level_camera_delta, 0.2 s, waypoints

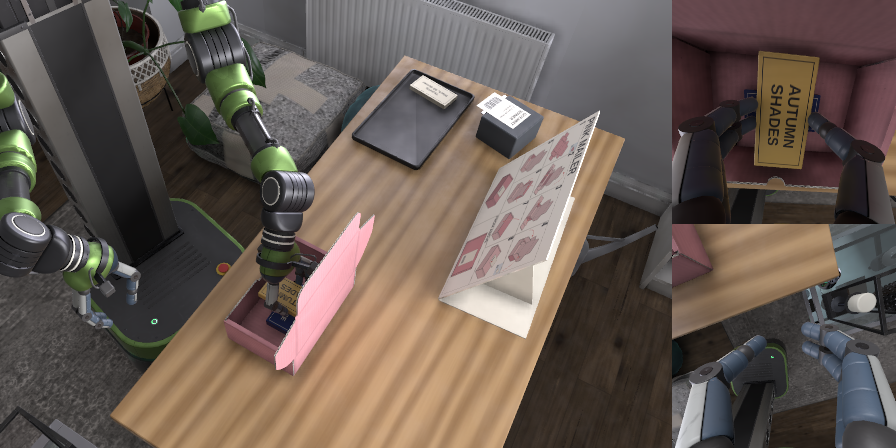R -364 961 519, 17 97 -16, -70 0 -72, 39, tips 0 -28 145, 12 27 147, -12 28 147. L -53 1030 589, 20 97 -11, -51 0 -86, 54, tips 0 35 145, 12 -36 147, -12 -37 147. Base. Camera 1900, 3 80 60, 100 -3 0

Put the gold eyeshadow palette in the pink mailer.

R500500500500500500501t500500500i500500500m500500500 L499524500500500500485t500486497i500514498m500514498 B500500500
